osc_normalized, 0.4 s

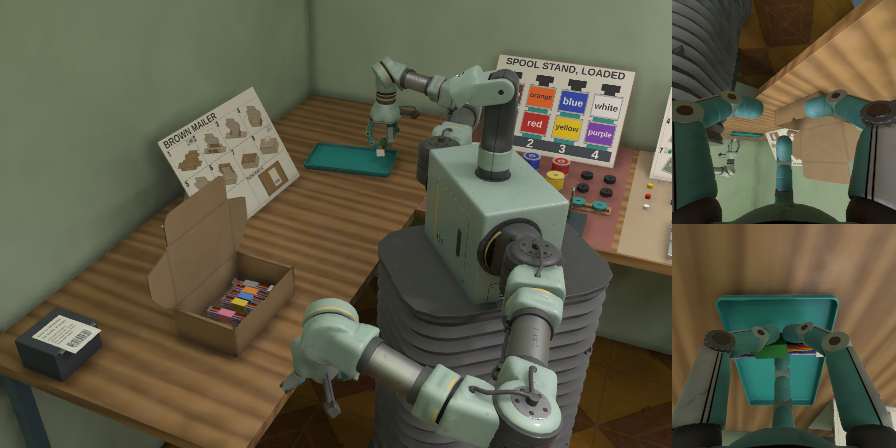R -7 -753 871, 0 0 -100, 86 51 0, 16, tips 0 -14 144, 9 2 144, -22 10 147. L 436 221 971, -1 -57 -82, 87 40 -29, 45, tips 0 31 133, 27 -15 132, -26 -15 133. Base. Camera 607 1079 1817, -20 -82 -54, -97 25 -1

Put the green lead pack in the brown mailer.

[0.385, 0.448, 0.091, 0.011, -0.066, 0.177, 0.99, 0.000, -0.006, 0.001, 0.000, 0.000, 0.000, 0.002, 0.004, -0.007, 0.000, 0.000, 0.000, 0.000, 0.000, 0.000, 0.37, 0.000, 0.000, 0.000, 0.000, 0.000, 0.000, 0.000, 0.000, 0.000, 0.000, 0.000, 0.000]
